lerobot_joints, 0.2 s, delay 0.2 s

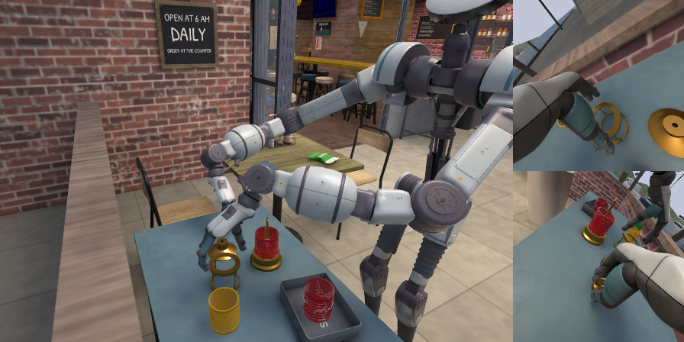R joints 52 47 -49 70 97 -68 -74, 701 -352 43, 1 1 -100, 21 98 2, 18, tips 21 38 153, 33 75 155, 9 77 154. L joints 64 7 -61 68 18 -74 58, 837 -96 109, 0 -1 -100, -100 -9 0, 112, tips 21 8 154, 34 -124 155, 9 -124 155. Torso joints 560. Camera 1137 555 694, -49 -77 -41, -85 53 2
{"right_j1.pos": 52.1, "right_j2.pos": 47.2, "right_j3.pos": -49.1, "right_j4.pos": 70.0, "right_j5.pos": 97.4, "right_j6.pos": -68.5, "right_j7.pos": -73.9, "right_grip.pos": 15, "right_thumb_x.pos": 21.3, "right_thumb_y.pos": 37.7, "right_thumb_z.pos": 152.9, "right_index_x.pos": 33.2, "right_index_y.pos": 75.3, "right_index_z.pos": 154.6, "right_middle_x.pos": 9.0, "right_middle_y.pos": 76.7, "right_middle_z.pos": 154.0, "left_j1.pos": 63.7, "left_j2.pos": 6.7, "left_j3.pos": -60.9, "left_j4.pos": 67.7, "left_j5.pos": 18.1, "left_j6.pos": -74.1, "left_j7.pos": 57.7, "left_grip.pos": 94, "left_thumb_x.pos": 21.4, "left_thumb_y.pos": 8.1, "left_thumb_z.pos": 153.5, "left_index_x.pos": 33.7, "left_index_y.pos": -124.0, "left_index_z.pos": 154.8, "left_middle_x.pos": 9.0, "left_middle_y.pos": -123.6, "left_middle_z.pos": 154.5, "t1.pos": 560.0}

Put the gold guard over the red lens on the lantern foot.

{"right_j1.pos": 52.1, "right_j2.pos": 47.2, "right_j3.pos": -49.1, "right_j4.pos": 70.1, "right_j5.pos": 97.4, "right_j6.pos": -68.5, "right_j7.pos": -73.8, "right_grip.pos": 2, "right_thumb_x.pos": 22.4, "right_thumb_y.pos": 49.8, "right_thumb_z.pos": 149.8, "right_index_x.pos": 32.0, "right_index_y.pos": 68.1, "right_index_z.pos": 152.5, "right_middle_x.pos": 8.7, "right_middle_y.pos": 70.9, "right_middle_z.pos": 151.6, "left_j1.pos": 62.4, "left_j2.pos": 6.2, "left_j3.pos": -61.2, "left_j4.pos": 65.6, "left_j5.pos": 16.9, "left_j6.pos": -71.5, "left_j7.pos": 58.0, "left_grip.pos": 88, "left_thumb_x.pos": 21.5, "left_thumb_y.pos": 4.3, "left_thumb_z.pos": 153.6, "left_index_x.pos": 33.6, "left_index_y.pos": -121.3, "left_index_z.pos": 154.9, "left_middle_x.pos": 9.1, "left_middle_y.pos": -121.1, "left_middle_z.pos": 154.5, "t1.pos": 560.1}
